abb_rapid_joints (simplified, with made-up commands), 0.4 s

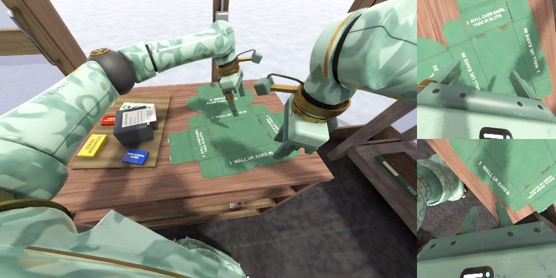R joints 110 25 -79 117 138 -122 41, 436 -60 167, 6 3 -100, 100 5 6, 40. L joints 102 24 -83 70 128 -90 -17, 641 77 105, 3 -41 -91, -100 -5 -1, 110. Torso joints 195. Base. Camera 202 27 439, 56 22 -80, 37 -93 0
T_ROB_R: MoveAbsJ [110.0,25.4,-78.9,116.9,138.1,-121.8,40.9], v10, fine, tool0;
T_ROB_R: g_MoveTo 40.5;
T_ROB_L: MoveAbsJ [102.0,24.4,-83.4,69.6,128.0,-90.2,-17.4], v10, fine, tool0;
T_ROB_L: g_MoveTo 110.0;
Set_torso [194.9];
Set_base [0.0,0.0,0.0];

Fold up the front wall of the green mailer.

T_ROB_R: MoveAbsJ [104.3,26.9,-74.0,115.4,137.8,-127.5,23.6], v60, fine, tool0;
